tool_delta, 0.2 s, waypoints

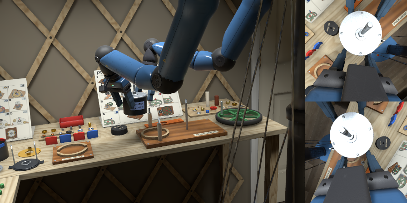R -62 349 1370, -23 93 -30, -78 1 63, 60. L -133 347 1279, 23 93 29, 80 -1 -60, 58. Base. Camera 531, -2 26 97, 100 7 0

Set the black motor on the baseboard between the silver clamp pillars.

R519499501500507497497 L518501502500507502498 B492496494
